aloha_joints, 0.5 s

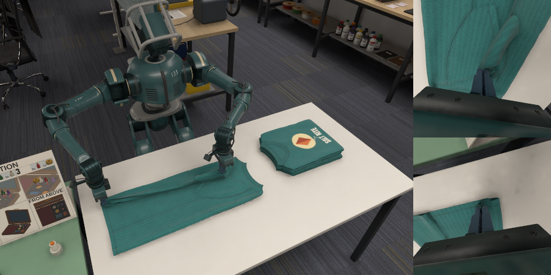R joints 102 64 -117 87 -84 74 -70, 477 -412 43, 0 0 -100, -100 -1 0, 3. L joints 90 20 -94 68 92 -87 -41, 560 105 81, -1 0 -100, -100 -1 1, 3. Torso joints 293. Base. Camera 1370 -336 1084, -68 31 -66, 42 91 -1
[1.569, 0.348, -1.633, 1.195, 1.598, -1.518, -0.713, 0.02, 1.777, 1.114, -2.039, 1.522, -1.458, 1.297, -1.215, 0.03, 0.293, 0.000, 0.000, 0.000]

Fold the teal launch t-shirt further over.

[1.498, 0.278, -1.681, 1.031, 1.580, -1.429, -0.803, 0.05, 1.764, 1.079, -2.083, 1.482, -1.440, 1.243, -1.227, 0.04, 0.293, 0.000, 0.000, 0.000]
